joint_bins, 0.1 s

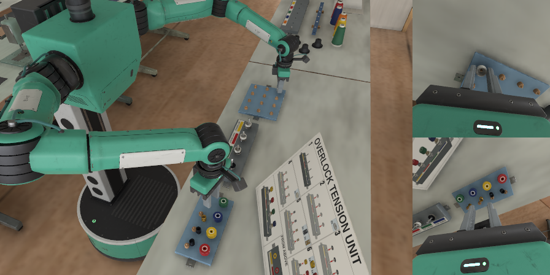R joints 115 48 -122 94 -75 77 -126, 624 -319 160, 0 -1 -100, -24 -97 1, 27. L joints 86 53 -99 78 -90 78 -139, 666 425 32, 0 0 -100, 27 -96 0, 24. Torso joints 631. Base. Camera 799 -753 848, -28 66 -70, 93 37 -2

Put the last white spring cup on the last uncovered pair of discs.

128 128 128 128 128 128 128 62 128 128 128 128 128 128 128 40 128 128 128 128
